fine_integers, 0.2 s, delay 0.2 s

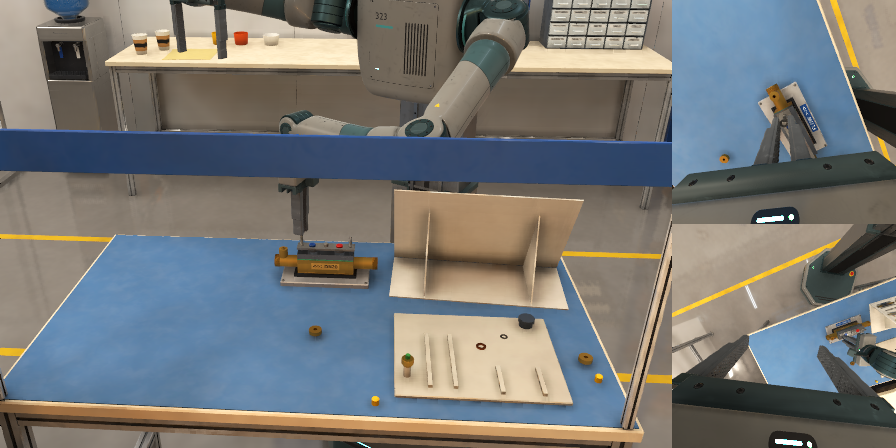R 384 -436 519, 0 0 -100, 0 100 0, 128. L 442 -97 134, 1 0 -100, -99 -16 -1, 15. Base. Camera 1619 788 889, -74 -49 -45, -55 83 0
38432,-43623,51859,-1,-31399,4,12800,44150,-9741,13430,-23933,20282,-88,1454,0,0,0

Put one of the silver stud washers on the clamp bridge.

38443,-43646,51849,-1,-31400,18,12800,44095,-9842,11897,-23959,20305,59,1304,-4,-20,-5
